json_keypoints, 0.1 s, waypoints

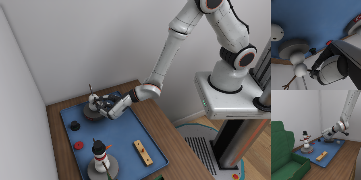R 714 80 134, 91 -42 -4, 27 66 -70, 0, tips 22 53 176, 23 76 179, 9 64 89, -14 61 80, -31 59 72. Base. Camera 544 743 814, -2 -74 -67, -100 2 1
{"arm": {"points": [605.3, 130.5, 138.6, 711.4, 73.5, 140.5, 716.9, 86.7, 126.5], "thumb": [21.9, 53.4, 176.4], "index": [23.5, 75.8, 178.5], "middle": [9.2, 63.9, 88.8], "ring": [-14.0, 61.0, 79.5], "little": [-31.0, 59.2, 72.4]}, "base": [0.0, 0.0, 0.000]}

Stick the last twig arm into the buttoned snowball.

{"arm": {"points": [601.3, 124.2, 138.6, 710.0, 72.3, 140.5, 714.9, 86.0, 126.2], "thumb": [24.2, 63.3, 173.4], "index": [25.2, 66.0, 175.2], "middle": [9.2, 63.3, 89.0], "ring": [-14.6, 60.4, 80.0], "little": [-30.3, 58.9, 73.0]}, "base": [0.2, -0.2, 0.000]}
